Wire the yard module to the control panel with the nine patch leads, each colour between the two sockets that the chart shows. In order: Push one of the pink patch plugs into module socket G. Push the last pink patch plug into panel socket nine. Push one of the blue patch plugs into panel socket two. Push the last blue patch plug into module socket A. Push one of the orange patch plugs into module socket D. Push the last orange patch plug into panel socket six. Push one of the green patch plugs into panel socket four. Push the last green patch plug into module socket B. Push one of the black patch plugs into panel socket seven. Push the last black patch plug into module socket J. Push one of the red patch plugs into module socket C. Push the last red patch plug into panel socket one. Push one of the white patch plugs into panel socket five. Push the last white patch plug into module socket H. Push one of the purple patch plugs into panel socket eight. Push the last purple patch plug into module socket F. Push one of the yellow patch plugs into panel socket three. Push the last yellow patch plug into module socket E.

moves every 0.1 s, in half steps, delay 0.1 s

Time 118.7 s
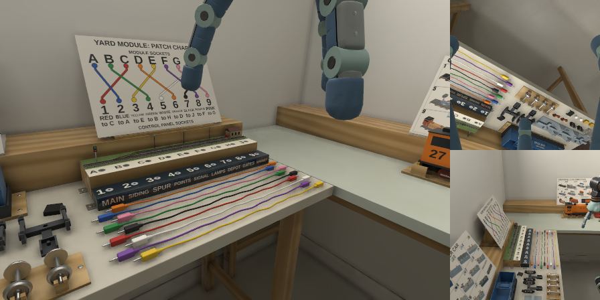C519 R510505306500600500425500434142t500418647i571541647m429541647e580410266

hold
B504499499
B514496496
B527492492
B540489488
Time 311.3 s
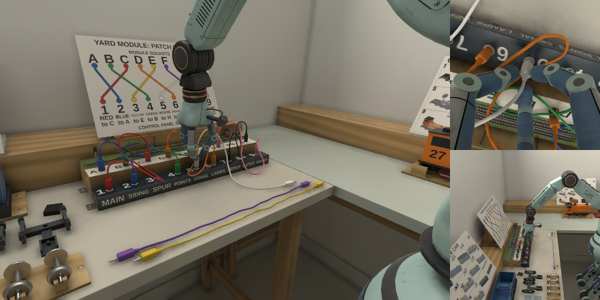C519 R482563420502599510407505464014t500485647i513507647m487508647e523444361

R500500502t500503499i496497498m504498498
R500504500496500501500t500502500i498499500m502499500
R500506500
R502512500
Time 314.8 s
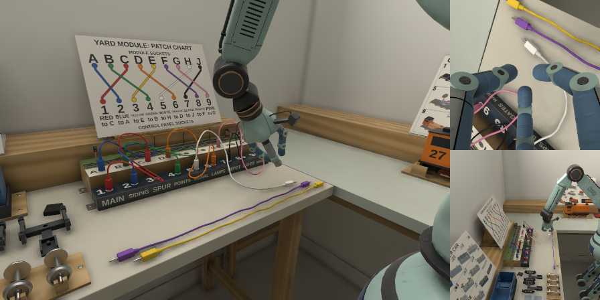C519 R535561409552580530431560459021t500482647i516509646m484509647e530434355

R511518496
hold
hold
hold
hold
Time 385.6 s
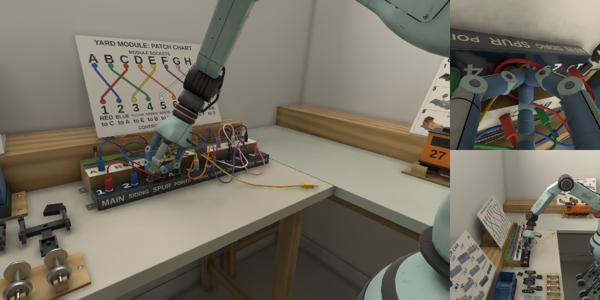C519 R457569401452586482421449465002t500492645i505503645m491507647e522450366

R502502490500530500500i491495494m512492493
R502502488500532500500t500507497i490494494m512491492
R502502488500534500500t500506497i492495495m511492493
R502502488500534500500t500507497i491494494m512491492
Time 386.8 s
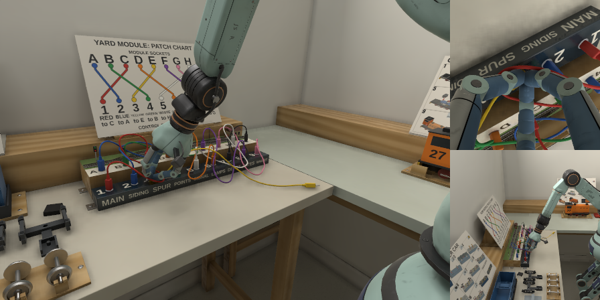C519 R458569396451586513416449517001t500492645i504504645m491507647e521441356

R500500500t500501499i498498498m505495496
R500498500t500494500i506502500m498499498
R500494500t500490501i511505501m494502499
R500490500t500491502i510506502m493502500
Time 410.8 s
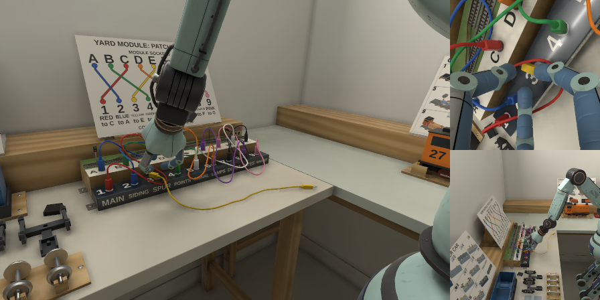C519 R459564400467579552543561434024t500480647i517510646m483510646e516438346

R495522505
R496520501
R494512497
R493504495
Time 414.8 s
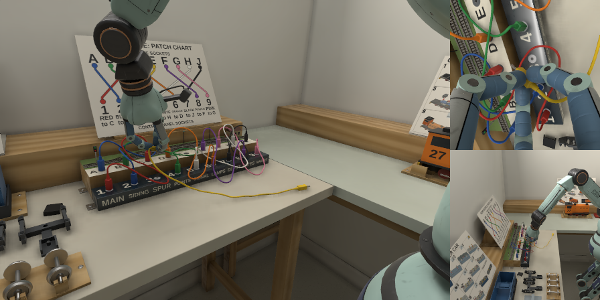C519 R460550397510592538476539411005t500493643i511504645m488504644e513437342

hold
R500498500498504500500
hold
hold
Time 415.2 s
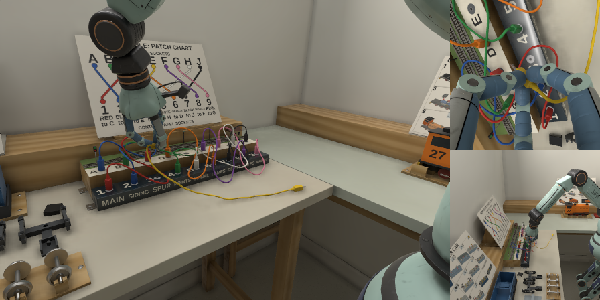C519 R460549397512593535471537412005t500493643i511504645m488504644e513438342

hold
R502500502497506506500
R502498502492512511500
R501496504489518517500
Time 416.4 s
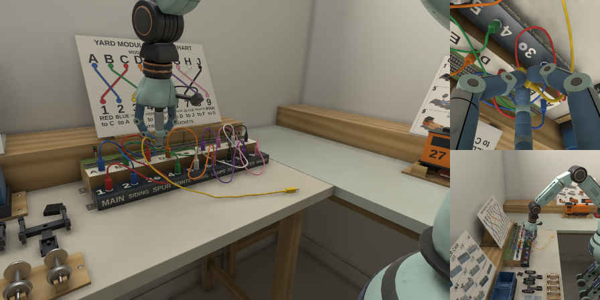C519 R461548398489599512432501427005t500493643i511504645m488504644e521434347

R503496505484524522500
R504498503485524520500
R504498503485526520500
R502498502484526522500
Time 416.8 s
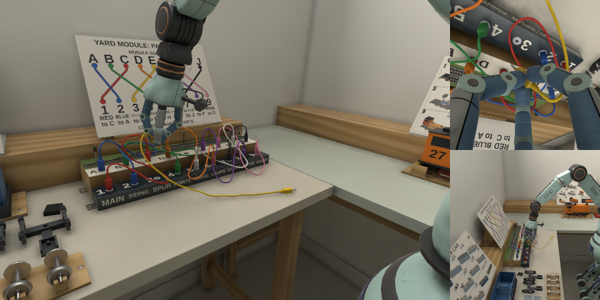C519 R461547399475597505420482443005t500493643i511504645m488504644e525433349

R504498503484524522500
R503498505484524522500
R504500503486524522500
R504500503486524522500
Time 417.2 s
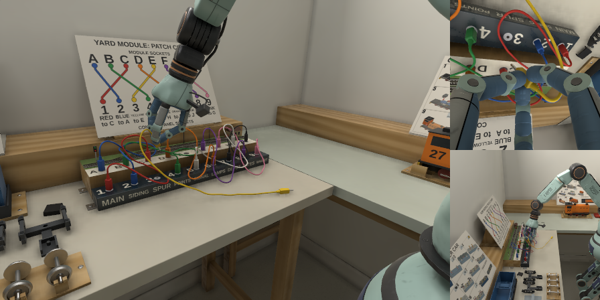C519 R461547399460592500415463462005t500493643i511504645m488504644e529432350

R502500502484524522500
R502502502484526522500
R504502503485526520500
R504502501485524520500
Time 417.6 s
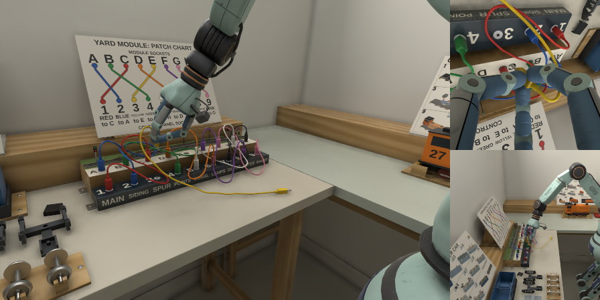C519 R461547400446584500417446483005t500493643i511504645m488504644e532431352

R502504500486524522500
R501518504486524522500
R503536505487524520500
R503554507489520519500
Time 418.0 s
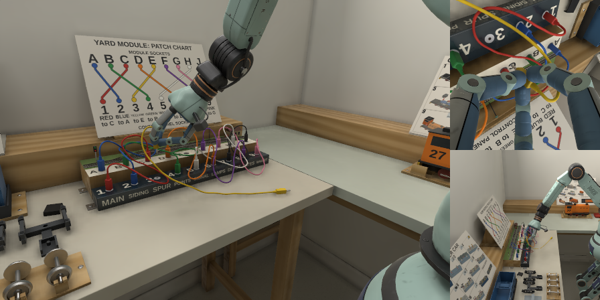C519 R461549400433575502426433504005t500493643i511504645m488504644e533433355

R503562505492516515500
R502556500495510507500
R500540500
R500522500
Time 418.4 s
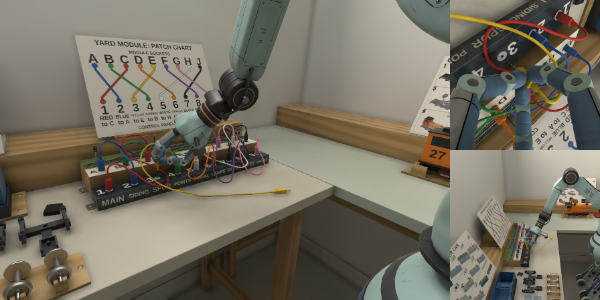C519 R462561401428569505432428515005t500493643i511504645m488504644e530441363

hold
hold
hold
hold
R500506502498500498500
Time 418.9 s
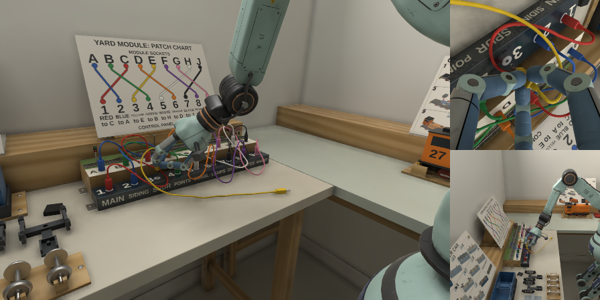C519 R462563401428569505432428515005t500493643i511504645m488504644e529443364

R500510502497500495500
R498510502499500496500
R495508503
R495506503
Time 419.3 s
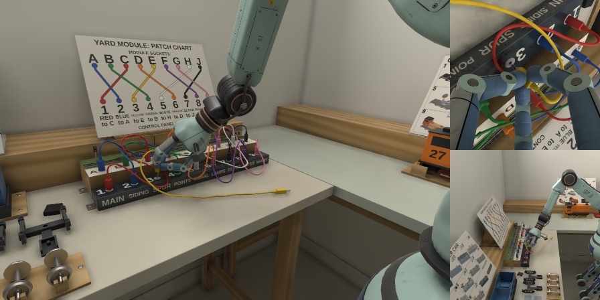C519 R461565402430571504431430516005t500493643i511504645m488504644e528444364

R495504503
R495504503
R498506502
R500508500
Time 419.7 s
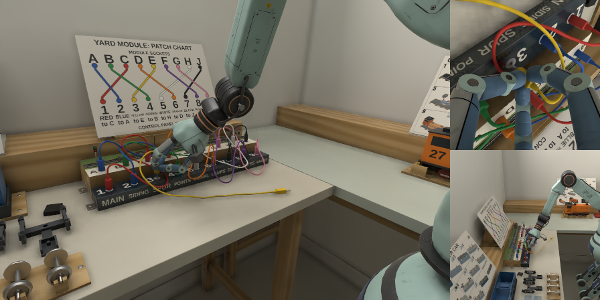C519 R460566402430571504430430516005t500493643i511504645m488504644e528445365

R500508500
R498510500
R498512500
Rt500501500i490496495
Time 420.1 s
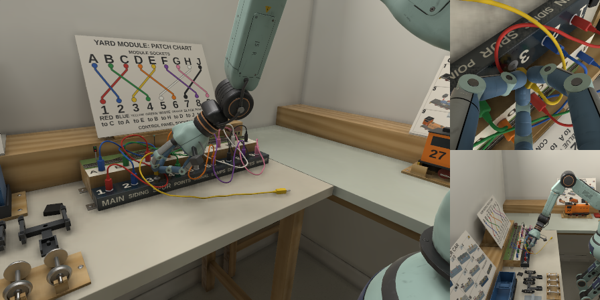C519 R460567403430571504431430516005t500493642i511505645m488504644e527446366

hold
hold
R500502500i491497496m509497496
R498500500498500498500t500496502i496500499m504500499
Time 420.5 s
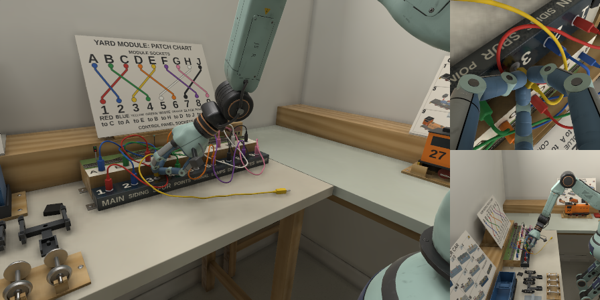C519 R460568402430571504431430516005t500493642i511504645m488504645e527446366

R496496499498498486500t500491504i501503501m499503501
R494492499498498471500t500490504i503504502m497504502
R492488499499498465500i503504501m498504501
R492486501499498465500i503504501m498504501
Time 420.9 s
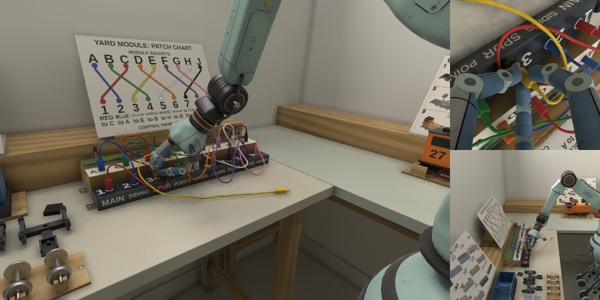C519 R460567402440580503421441516015t500485646i513507646m486507646e525443362

R491488503497500465500i501501500
R492488501497500465500m500501500
R494490501499498465500m500499500
R496490501499498465500
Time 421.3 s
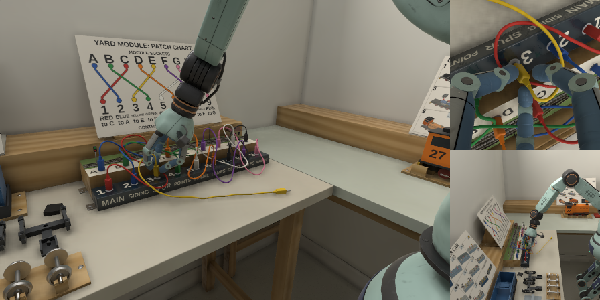C519 R459565402459591501410460516019t500483647i515509647m485510647e523442359

R496490501498500463500
R494492501498500463500t500505500i496497500m504498500
R496496501499500465500
R498498502499498467500t500505500i496497500m505498500
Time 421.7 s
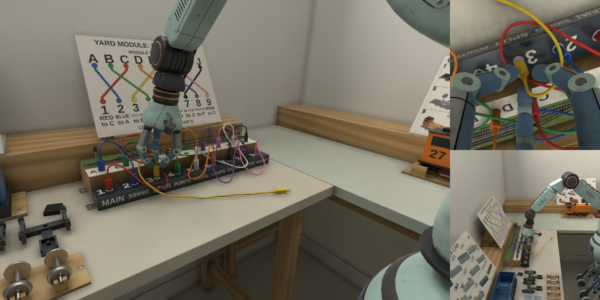C519 R458563402485599499402485515017t500484647i514508647m485508647e517445357

R498500500499498480500t500502499i498499499m502499499
R498502500501500492500t500506497i493496496m507496496
R500506500t500502499i497498499m503498499
R500510500t500506497i492496496m508495496
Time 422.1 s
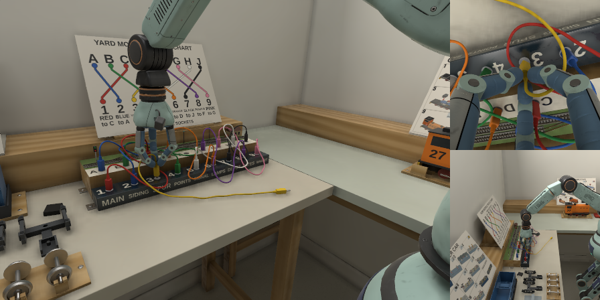C519 R458563403500600499401500514006t500490646i510505646m490506645e512450357

R500514500t500509495i488493493m512493493
R502518498t500511495i486493492m513492492
R502522498t500510495i487493492
R502524498
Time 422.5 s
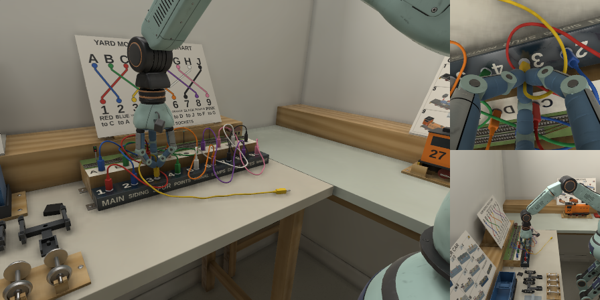C519 R458564403500600500401500514001t500492645i507504644m493504644e512450357

R500524500
hold
hold
R500510498t500508496i489495494m511494494
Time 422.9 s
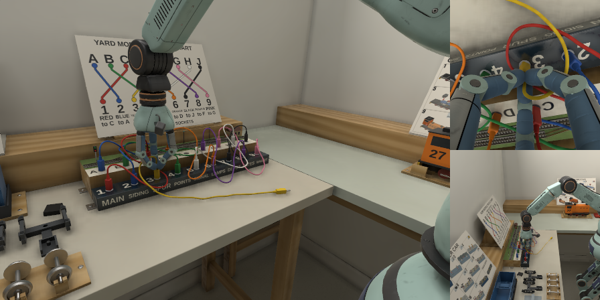C519 R458565403500600500401500514001t500492645i507503644m493504644e511451358

R500500498t500501499i497499498m503498498
R500492500t500493501i505504501m495503501
R500482500t500490501i508506502m492505502
R502458498500498498500t500490501i509506502m491505502
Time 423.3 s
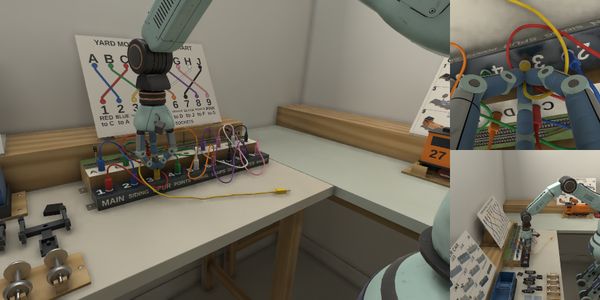C519 R458564403500600500401500514006t500488645i509505644m490505645e512450357

R505436495501496494500t500495501i506503502m495503502
R515422494502494490500i502501501
R533418495500492486500
R557444495501488480500t500501500
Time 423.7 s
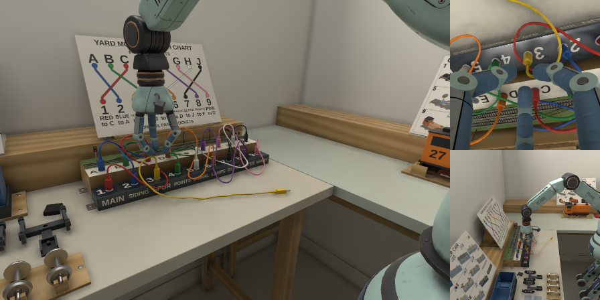C519 R460552402504600501401504511022t500481647i516509647m484509647e515444354

R580474496502484472500
R592496496501482470500
R600506495501482470500
R604510496501482470500
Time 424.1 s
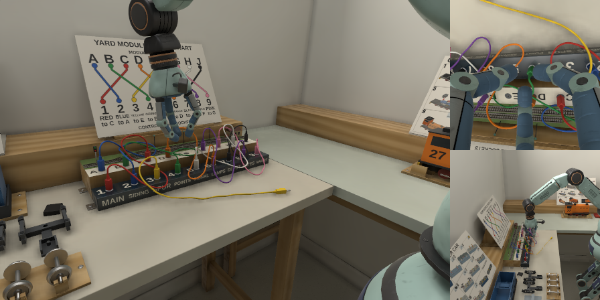C519 R479544401524597504403524498021t500482646i516509647m484509647e521436350

R606510496503484470500
R606512496502484472500
R604516496500484474500
R598530495502484474500
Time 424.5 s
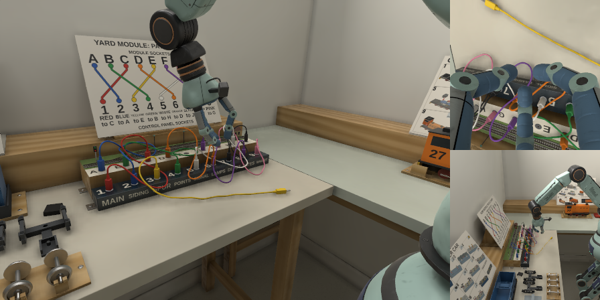C519 R500546401540591509410541488021t500482646i516509647m484509647e524434349

R592546494502486474500
R578562494501488478500
R565572496500490484500
R547564497500494488500
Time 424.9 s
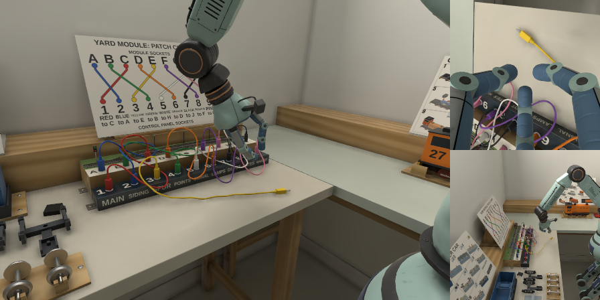C519 R520554400554583515420556480021t500482646i516509647m484509647e525435352

R531548497501496492500
R514526498
R504508499500498498500
hold
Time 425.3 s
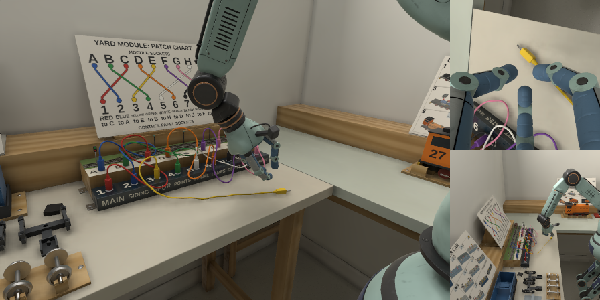C519 R528565399559579517425561477021t500482646i516509647m484509647e522441357

hold
R514512504500502500500
R527526508500506500500
R535534511500506500500
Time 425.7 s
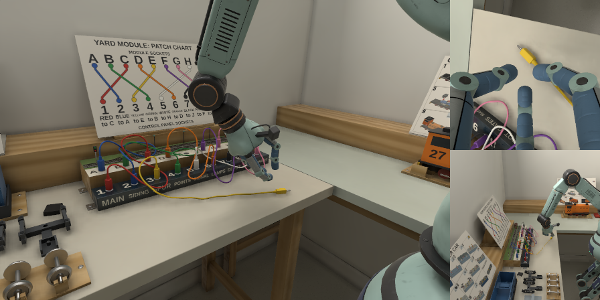C519 R529566400559579517425562477021t500482646i516509647m484509647e522441357

R537538512500506500500
R529534509
R515526506
R506522501
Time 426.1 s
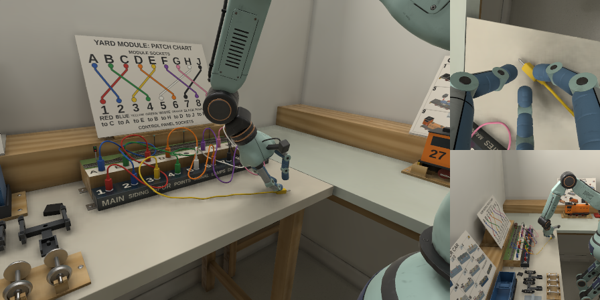C519 R537574402560579514424562480021t500482646i516509647m484509647e523447364

R502522500
R500516500
R500510500500502500500t500505500i495497500m505497500
R500506500m505498500
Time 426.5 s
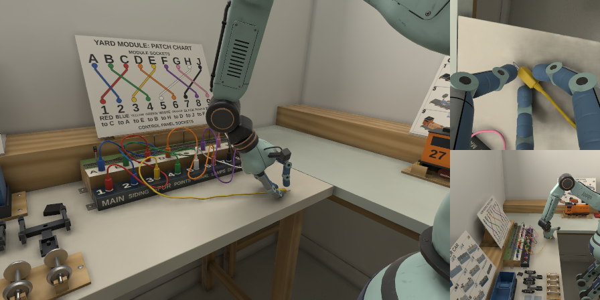C519 R537578402560579514424562481020t500482646i516509647m484508647e522449365

Rt500505500m505499500
R502504500t500505500i500502500m501502500
Rt500505500
Rt500505500
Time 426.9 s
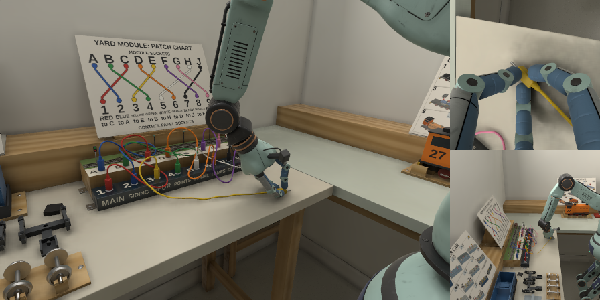C519 R537578402560579514424562481010t500488647i513505646m488505647e522450366

Rt500502499i495500499m505499499
Rt500504497i491497497m509497497
Rm509497496
R500500500t500505497i491497496m509497496
R500488500m510497495
R500472500t500505497i489496494m511496494
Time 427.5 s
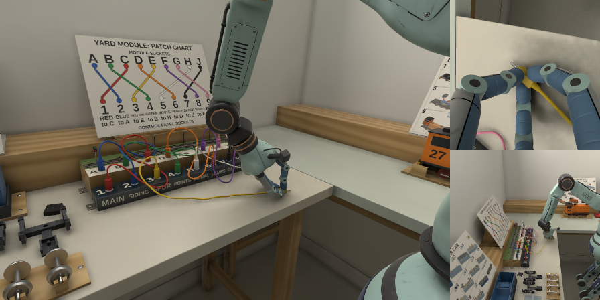C519 R537578402560579514424562481007t500491646i512505646m488504646e522450366

R496466501500500502500i488495493m513496493
R491468503501502506500t500504498i486495493m514495493
R487470506500504516500
R484468510498506524500t500503499i486496493m514496493
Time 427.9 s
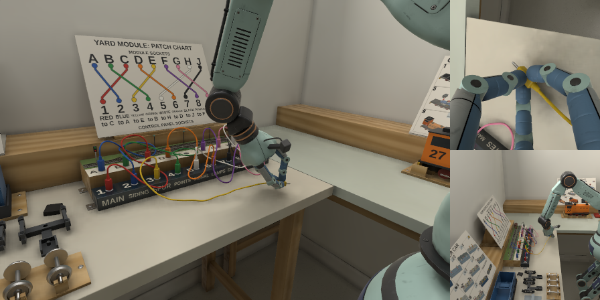C519 R536571403557581514421559482005t500493644i512504646m489504646e526443362

R482466511497506530500
R476462512499506534500
R474460512499508534500m515496492
R474460514499508534500i485497492
